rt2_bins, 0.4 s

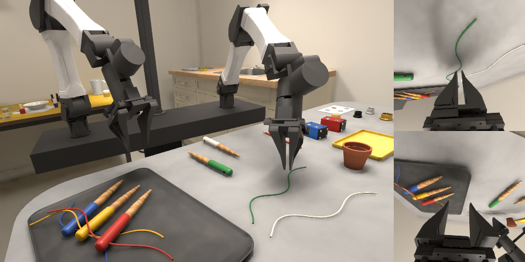R 361 -158 97, 52 14 -85, -26 97 0, 47. L 564 145 43, 39 -42 -82, 81 58 9, 10. Camera 899 -231 312, -86 38 -34, 43 90 -6

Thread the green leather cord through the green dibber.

0 131 169 118 128 129 130 97 122 138 133 137 137 96 193
